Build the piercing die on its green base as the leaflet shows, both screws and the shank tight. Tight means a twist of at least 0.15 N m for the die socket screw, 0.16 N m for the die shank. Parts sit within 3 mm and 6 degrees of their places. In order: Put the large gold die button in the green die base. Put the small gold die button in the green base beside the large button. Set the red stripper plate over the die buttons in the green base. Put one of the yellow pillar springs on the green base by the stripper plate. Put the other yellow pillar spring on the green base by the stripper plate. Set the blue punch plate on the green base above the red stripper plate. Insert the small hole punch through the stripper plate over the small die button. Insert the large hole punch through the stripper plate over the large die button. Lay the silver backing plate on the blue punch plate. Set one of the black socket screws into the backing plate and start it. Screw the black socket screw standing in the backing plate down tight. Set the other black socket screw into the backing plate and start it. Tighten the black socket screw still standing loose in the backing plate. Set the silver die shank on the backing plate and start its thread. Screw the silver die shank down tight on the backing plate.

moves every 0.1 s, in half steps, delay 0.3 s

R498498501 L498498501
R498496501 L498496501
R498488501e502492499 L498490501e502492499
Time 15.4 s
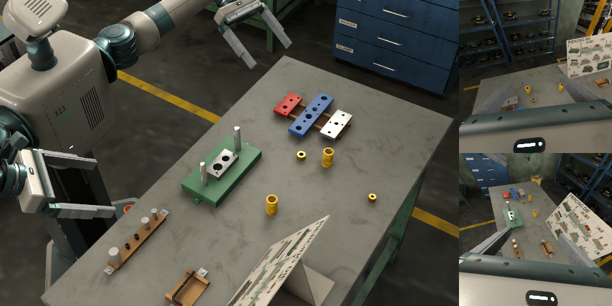C548 R426711421569562536543504410128e337734363 L520716533557551436428493431128e480724649

R498478501e500482500 L498478501e502480499
R496466501e500470500 L496466501e502468499
R496456501e500458500 L496456501e500458500
R496446501e502450499 L496446501e503450497
R498436501e508442499 L498434501e508446493
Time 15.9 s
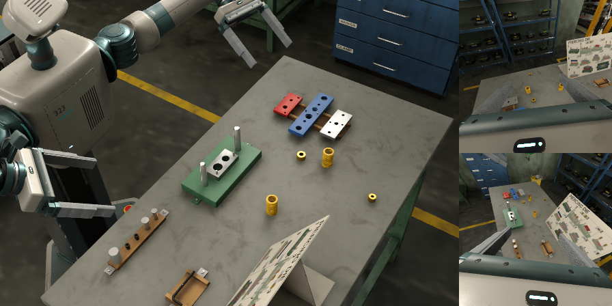C548 R426709421569562536543504410128e337731363 L520714533557552436428493431128e480722649

R498434501e508440499 L498432501e508444493
R498438501e506444500 L498438501e506446493
R498444501e504448500 L498442501e503448497
R496448501e502450499 L496446501e502450499
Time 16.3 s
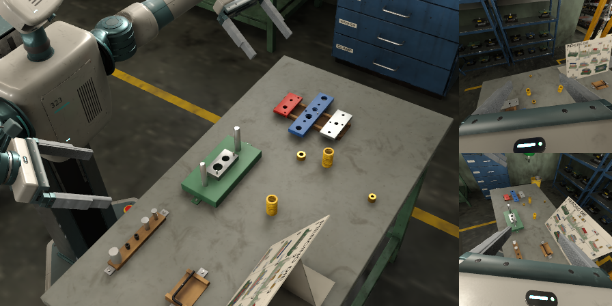C548 R426701421569562536543504410128e337722363 L520705533557552436428493430128e480713648

R496450501e502452499 L498448501e502452499
R498454501e502456499 L498454501e502456499
R498456501e502460499 L498456501e502458499
R498454501e503458501 L498454501e502458499
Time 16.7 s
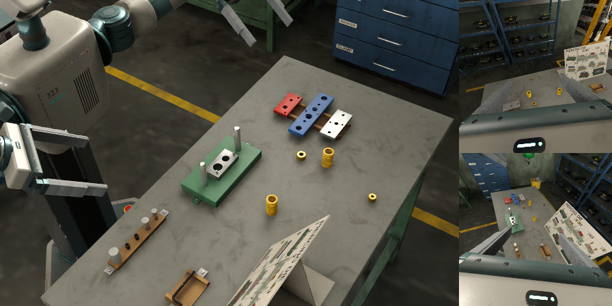C548 R426693421569562536543504410128e338716363 L520697533557552436428493431128e481707648

R498452501e502454499 L496452501e502454499
R496450501e502452499 L496448501e502452499
R496452501e502456499 L496452501e502454499
R496454501e500458500 L498454501e502456499
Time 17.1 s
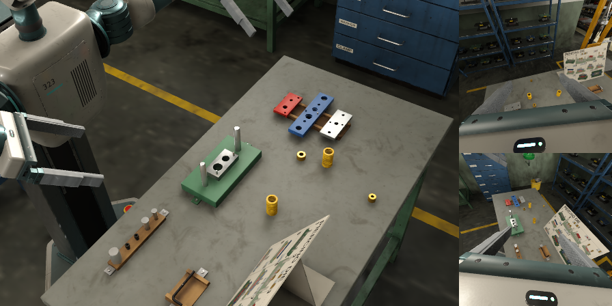C548 R426684421569562536543504410128e338707363 L520689533557552436428493431128e481698648

R498454501e500456500 L498454501e502454499
R498448501e500450500 L498448501e502448499
R498440501e502442499 L496440501e502442499
R496438501e502440499 L496436501e502440499
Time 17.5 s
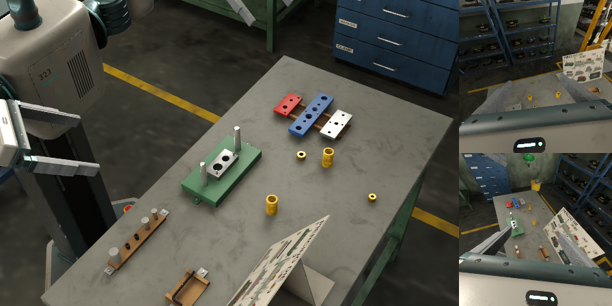C548 R426677421569562536543504410128e338699363 L520681533557552436428493431128e481690648

R496440501e504442500 L496440501e503442497
R496442501e502446499 L498442501e502444499
R498442501e502446499 L498442501e503444497
R498442501e502446499 L498442501e503444497
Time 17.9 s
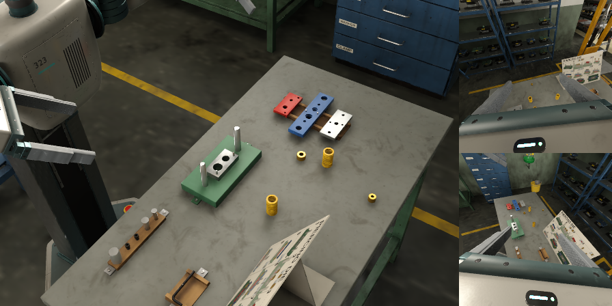C548 R426668421569563536543504410128e338690363 L520672533557552436428493431128e481681648

R498444501e500446500 L496442501e502446499
R496442501e502444499 L496442501e502444499
R496442501e500444500 L496442501e500444500
R496446501e502448499 L498446501e502448499
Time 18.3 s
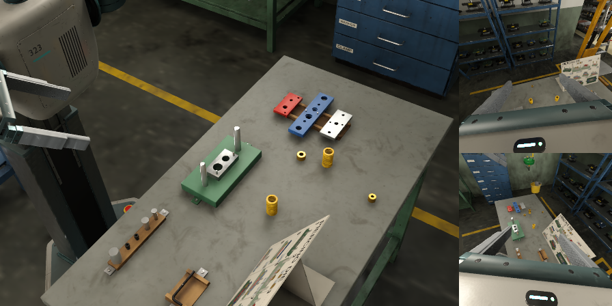C548 R426658421569562536543504410128e338681363 L520663533557552436428493430128e481672648

R498454501e500456500 L498454501e500452500
R498464501e494462500 L498464501e497456503
R498476501 L498476501e497468503
hold
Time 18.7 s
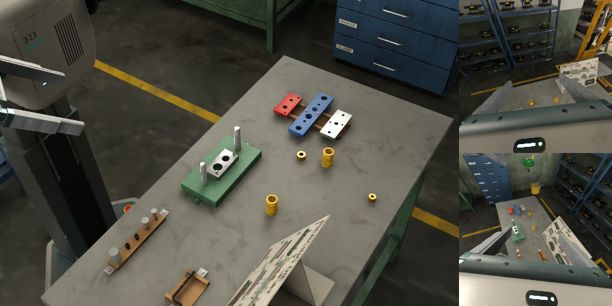C548 R426650421569563536543504410128e337672363 L520654533557552436428493430128e480663648

hold
hold
hold
B500503500
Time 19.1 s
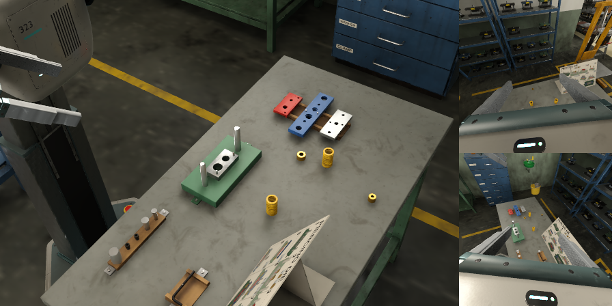C548 R426646421569563536543504410128e336669363 L520651533557552436428493430128e480659649

B501512500
B501527500
B502541499
B502552499
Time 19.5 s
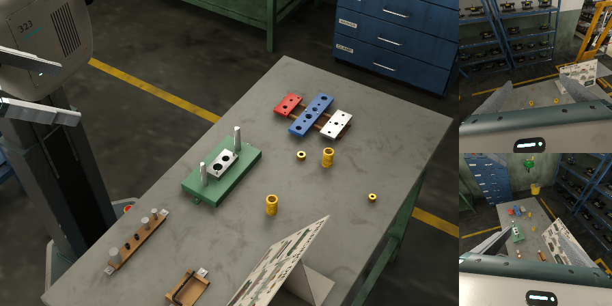C548 R426646421569562536543504410128e337668364 L520650533557552436428493430128e481659651

B503559500
B502561500
B502558500
R491500493 B502550499
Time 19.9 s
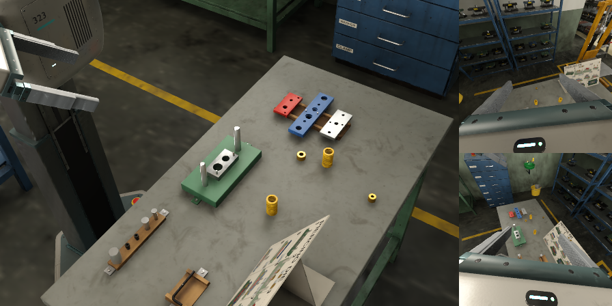C548 R436646436569562536543504410128e350668381 L531650548557552436428493430128e492659668

B502539500
B501526500
hold
hold
